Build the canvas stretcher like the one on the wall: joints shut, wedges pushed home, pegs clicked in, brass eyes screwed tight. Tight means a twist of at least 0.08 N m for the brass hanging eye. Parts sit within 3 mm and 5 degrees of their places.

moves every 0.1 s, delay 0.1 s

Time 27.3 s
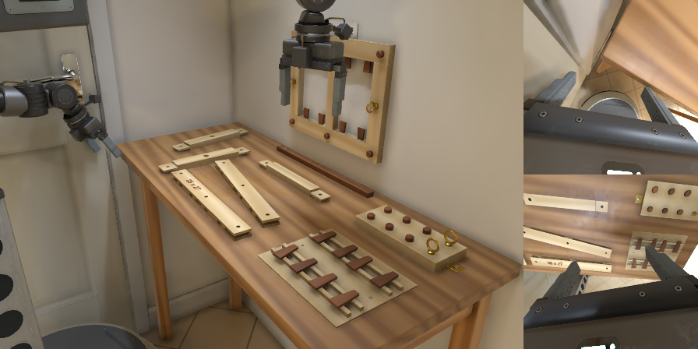C524 R522558463500600500577500436110e514446418 L382619563539588528574488434110e309560491

hold
L499502499
L497512494498500501500
L492529485496500503500
L485547474493501505500
L477561462490501507500
L468570452488501509500
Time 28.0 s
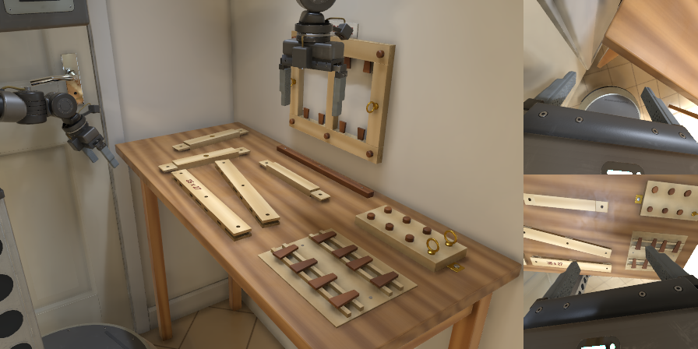C524 R523558463500600500577500436110e514446418 L378632557535591522574487434110e308559490

L463571444488501509500
L459566439488501509500
L458557439489501508500
L462543447490501507500
L472529462493500505500
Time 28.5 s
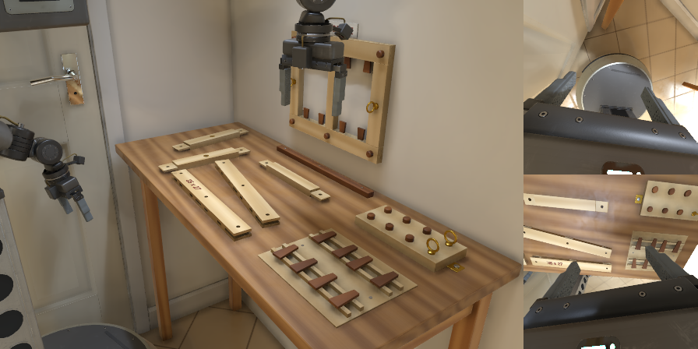C524 R523558463500600500577500436110e514446418 L360663530522598504575486436110e305558487

L484516478496500503500
hold
hold
hold
hold
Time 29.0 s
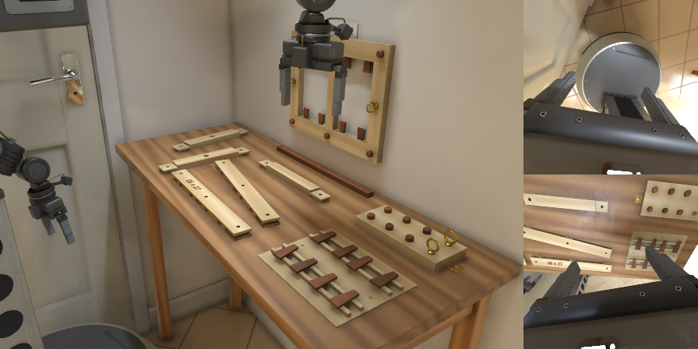C524 R523558463500600500577500436110e514446418 L354669522518598499576485436110e305558487

hold
R500496500e500496500 L499496500e500496500
R500488500e500488500 L499488500e500488500
R500480500e500480500 L500480500e500480500
R499477500e500477500 L500477500e501477501
R499480500e500480500 L500480500e501480501
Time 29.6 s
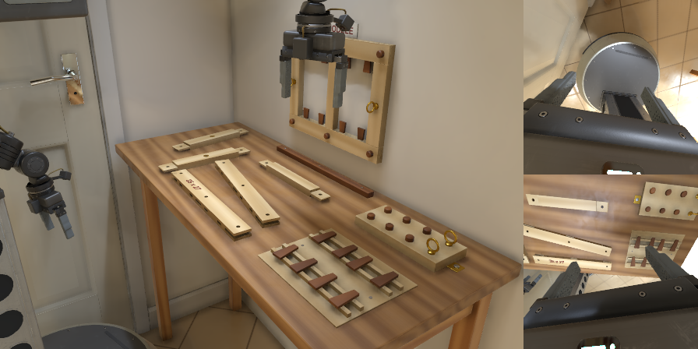C524 R523551463500600500577500436110e514440418 L354662522518598499576485436110e305551487

R499487500e500487500 L500488500e501487500
R500495500 L500495500
hold
hold
hold
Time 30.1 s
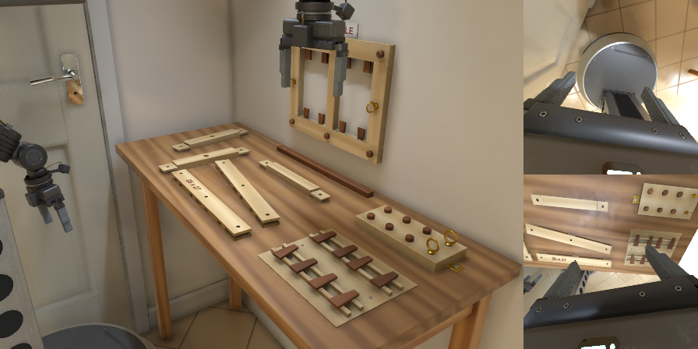C524 R522548463500600500577500436110e514437418 L354659522518598499576485436110e305548487

hold
B499500505
B497500518
R500500501 B493500537
R499499502 B490500554
B488499565
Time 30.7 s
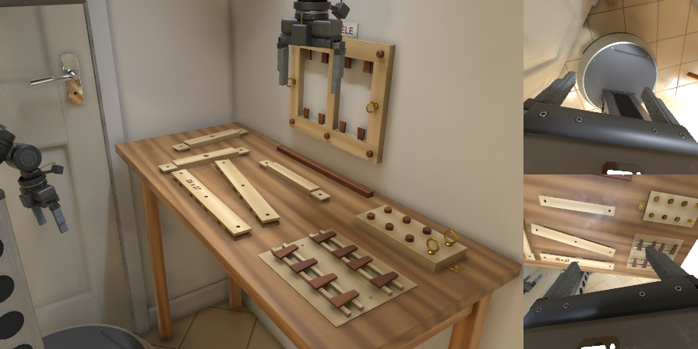C524 R521549475500600500582500443110e517437430 L348659519518598501581485443110e302548479

R498499502 B488499568
L499500500 B488499566
B489499559
R501500499 B492500547
B495500529
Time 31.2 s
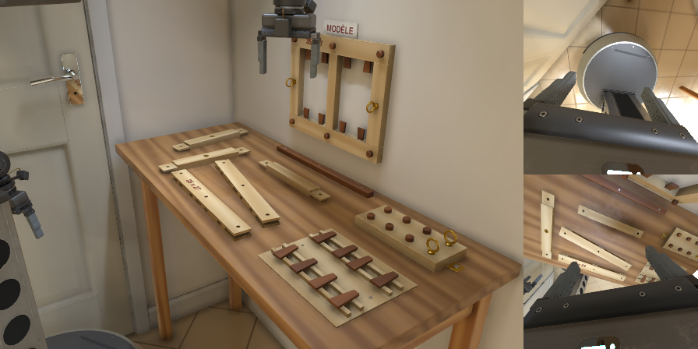C524 R512548505500600500593500463110e518437460 L334659509518598504592485462110e298548461

R501500498
R501500498 L501500501
hold
hold
hold
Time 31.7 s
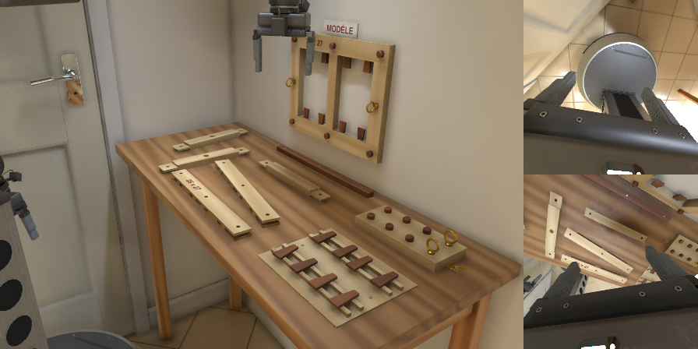C524 R511548507500600500593500464110e518437462 L333659508517598505592485464110e298548459

hold
hold
R500500499500499500500
R501501498500498500500
R502502496500495499500
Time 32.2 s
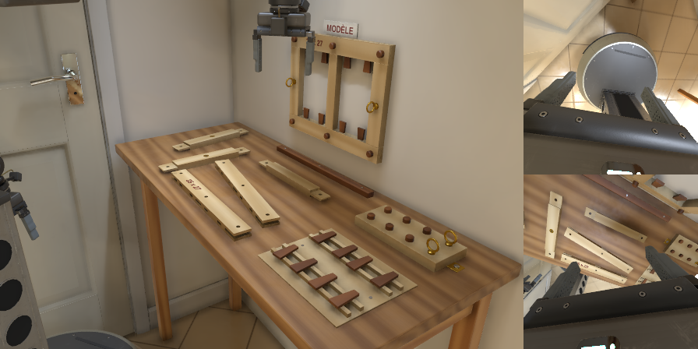C524 R511548507500600500594500465110e518437462 L333659509518598505592485464110e298548459

R503502494500493499500
R504502492500490499500
R504503490500488499500
R505504488499486499500
R505506486499484498500
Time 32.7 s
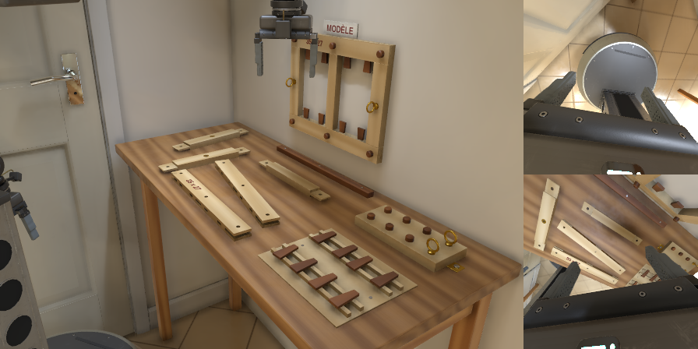C524 R513550503502600500598498482110e518438458 L333659509518598505592485464110e298548459

R506506484499481498500e503509484
R505507483499478498500e503510482
R504508481499477498500
R503509479498475498500
R503510479498473499500
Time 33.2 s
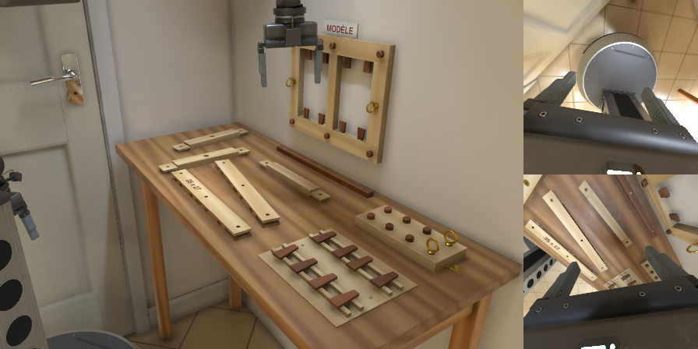C524 R515553494505600499598495518110e519442451 L333659509518598505592485464110e298548459

R502511479498471499500e501512482
R500513478497469499500e502515478
R498514476497467499500
R497514477497465499500
R495515477496464500500e500516481
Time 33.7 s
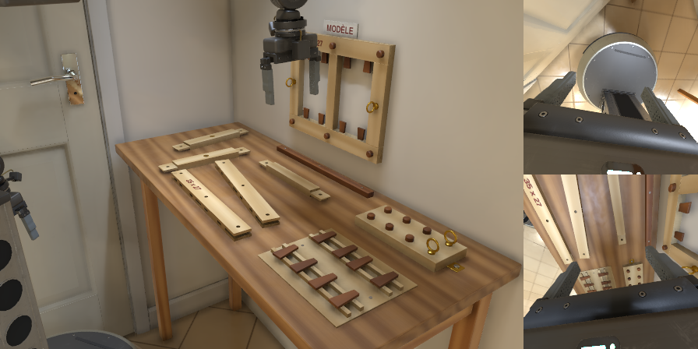C524 R515560483507600498576496565110e520448441 L333659508518598505592485464110e298548459

R493515478496463500500e499519480
R490517478496461501500e499520481
R489518479496460501500e498520481
R487518480496459501500e498520484
R485518482496459501500e496523483
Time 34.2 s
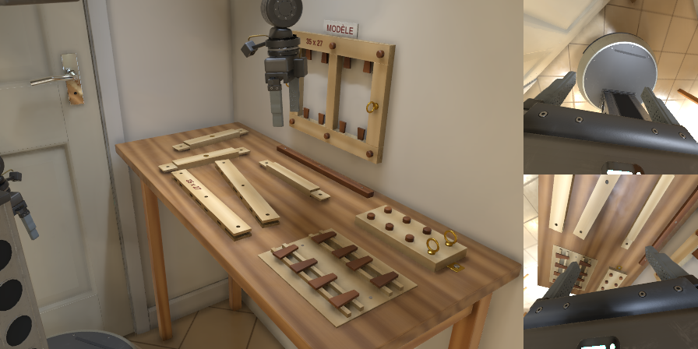C524 R511568473508600496522502598110e519458432 L333659509518598505592485464110e298548459

R483517484496459502500e496523484
R481517485497458503500e497524485
R480518487497458503500e495524486
R479518489497458503500e495525487
R477517490497458503500
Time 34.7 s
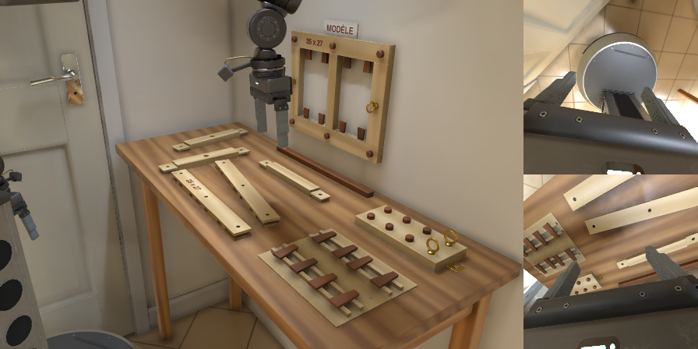C524 R502576466506600496454507589110e517469425 L333659509518598505592485464110e298548459

R477515493498459503500
R476515494499460503500
R477515495499461503500
R477513496499462503500e494521495
R477512498499464502500e494523496
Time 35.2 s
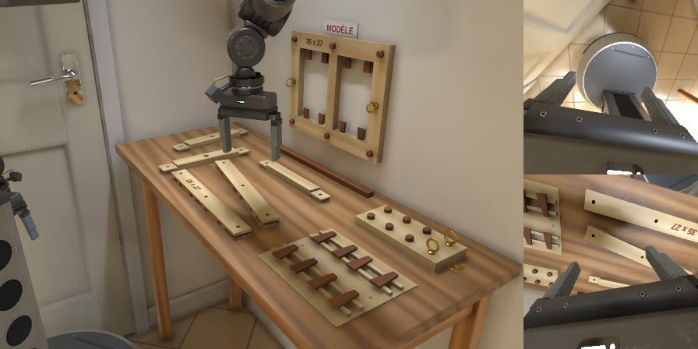C524 R491584463504600496409505541110e514481421 L333659508518598505592485464110e298548459

R478511500500465502500e494520498
R478510501500467502500e494520498
R480509501500469502500
R481508501500472502500
R482507501501474502500
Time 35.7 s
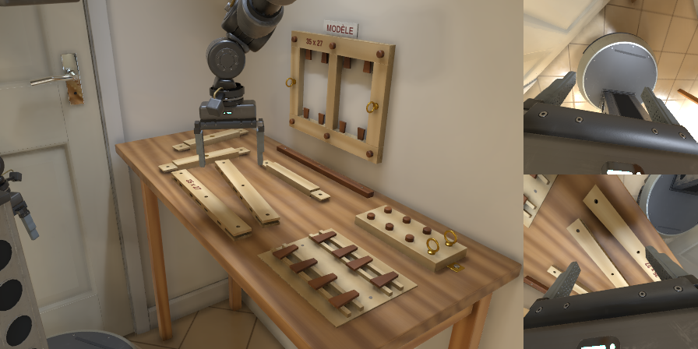C524 R481588464502600498401502489110e511490420 L333659509518598505592485464110e298548460

R484506502501476502500
R486505502501479501500
R488504502500483501500e499509502
R490503502500486501500
R492502502501488501500
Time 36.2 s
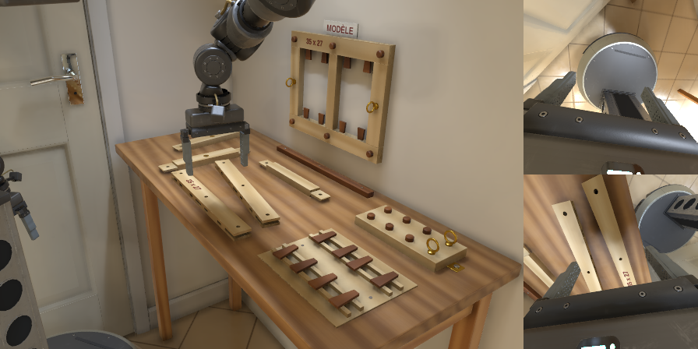C524 R474591464501600499410500457110e509496420 L333659509518598505592485464110e298548459

R494501502501491501500
R496501500500495500500
R498501500500498500500
hold
R500500500
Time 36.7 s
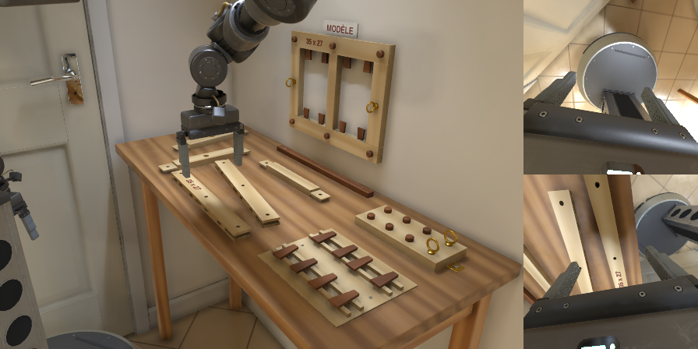C524 R472591465500600500414500449110e509497420 L333659508518598505592485464110e298548459

hold
hold
R500509500500500500460
R500520500500500500460
R500533500500500500460
R500538500500500500460
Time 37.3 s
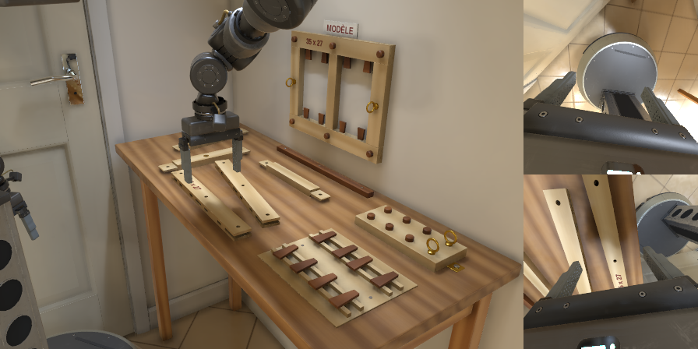C524 R473598465500600500414500449089e506501419 L333659509518598505592485464110e298548459

R500534500500500500470
R500523500
R500511500
hold
hold
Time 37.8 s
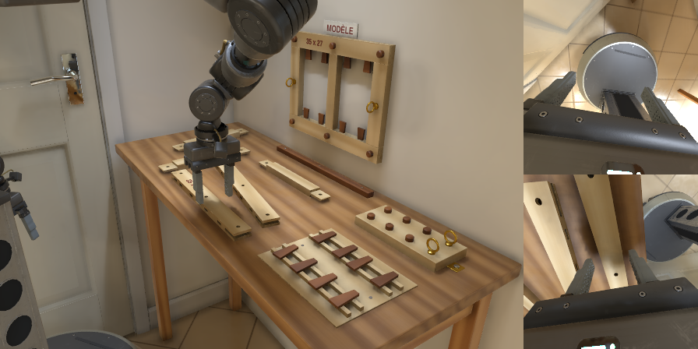C524 R473608465500600500414500449059e502508417 L333659509518598505592485464110e298548459

hold
R500504499
R500509499
R500514499
R500515500
R499513500
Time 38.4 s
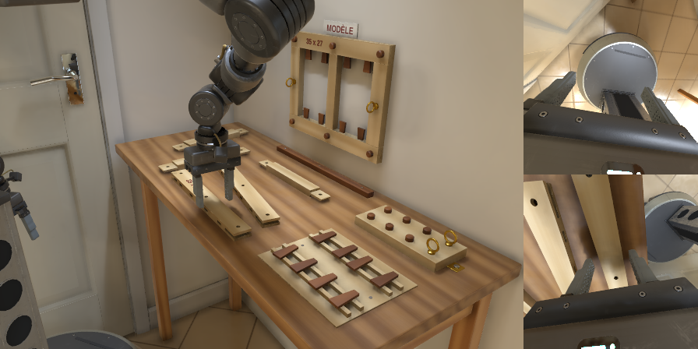C524 R473612465500600500414500449059e500510416 L333659509518598505592485464110e298548459

R500510500
R500505500
hold
hold
R500500500500500500460
R500500500500500500460
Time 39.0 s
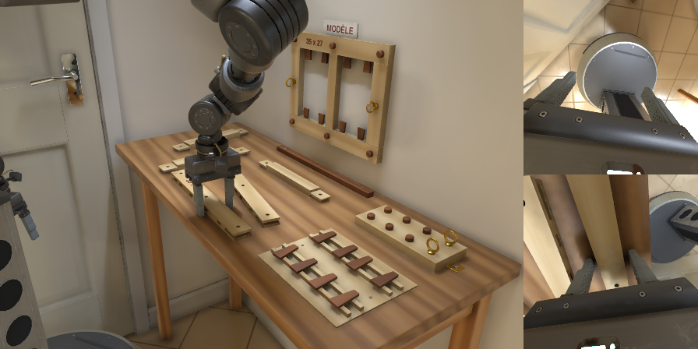C524 R473615465500600500414500449059e499512416 L333659509518598505592485464110e298548459

R500500500500500500460
R500500500500500500460
R500500500500500500460
hold
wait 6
R500490500
